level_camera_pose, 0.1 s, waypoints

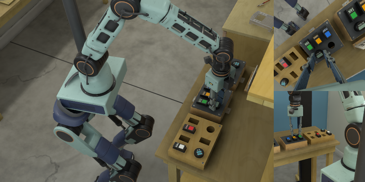R 211 1095 826, 1 100 0, 76 0 65, 34. Camera 1165, -7 77 64, 100 9 0
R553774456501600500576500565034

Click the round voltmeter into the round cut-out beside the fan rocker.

R553778457500600500575500566000
